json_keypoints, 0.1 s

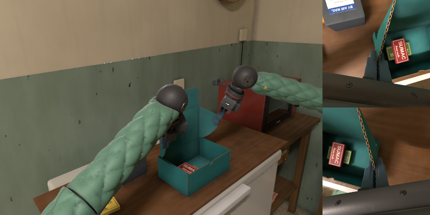R 691 -431 191, 42 14 -89, 31 -95 0, 2. L 726 -154 190, 37 -24 -90, -54 -84 1, 2. Base. Camera 230 390 594, 64 -69 -35, -74 -67 -3
{"right": {"points": [640.0, -447.9, 298.6, 687.3, -420.2, 191.3, 694.2, -441.2, 191.2]}, "left": {"points": [681.7, -124.9, 298.0, 720.4, -163.4, 190.5, 732.2, -144.8, 190.4]}, "base": [0.0, 0.0, 0.000]}

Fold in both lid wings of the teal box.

{"right": {"points": [634.9, -416.9, 298.8, 687.3, -401.8, 191.4, 688.9, -422.1, 191.3]}, "left": {"points": [667.8, -154.5, 298.5, 714.7, -180.8, 190.8, 721.2, -161.9, 190.9]}, "base": [-0.1, 0.0, -0.001]}
